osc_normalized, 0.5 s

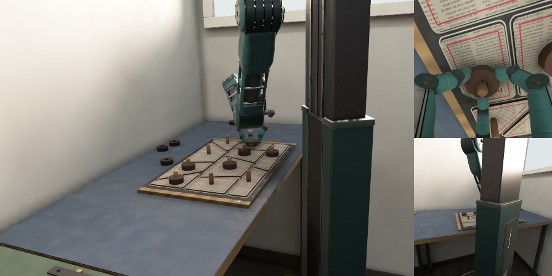R 28 -448 856, 0 0 -100, 96 27 0, 39, tips 0 -27 152, 24 14 152, -25 14 152. Base. Camera 287 990 1287, -6 -96 -27, -100 8 -6

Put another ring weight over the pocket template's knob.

[-0.003, 0.001, -0.020, 0.000, 0.000, 0.000, 0.73, 0.000, -0.158, 0.086, 0.169, 0.106, 0.116, -0.175, 0.119, 0.122, 0.000, 0.000, 0.000]
